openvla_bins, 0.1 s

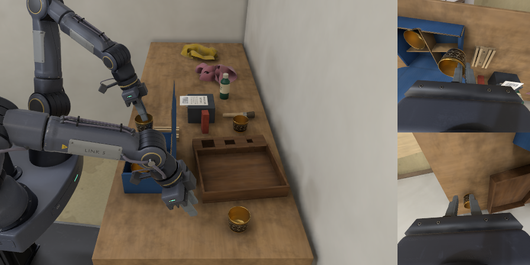R -16 190 867, 40 69 60, 3 -67 74, 26. L -188 -56 1166, 32 81 48, -2 -50 86, 6. Base. Camera 772, 2 -81 -58

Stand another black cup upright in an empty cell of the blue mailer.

145 132 130 129 130 127 72 127 137 118 128 128 128 0 128 128 128
